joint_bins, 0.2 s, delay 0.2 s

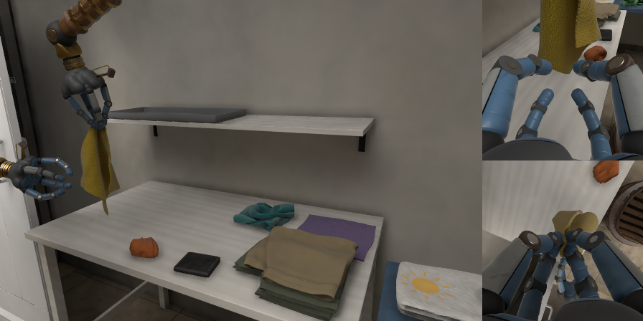R joints 8 108 -111 111 88 -73 -53, 573 91 412, 22 -10 -97, -88 42 -25, 2, tips 0 -10 179, 13 2 180, 2 11 183, -12 -4 181. L joints 31 -8 7 102 77 -102 40, 514 248 201, 43 -87 -25, -63 -49 61, 51, tips 0 35 179, 35 0 179, 0 -35 179, -35 0 179. Torso joints 543. Base. Camera -153 -836 545, 85 46 -25, 47 -88 -3

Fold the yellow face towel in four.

128 128 128 128 128 128 128 0 128 128 128 128 128 128 128 128 128 128 128 128 128 128 128 128 128 128 128 66 128 128 128 128 128 128 128 128 128 128 128 128 128 128 128 128
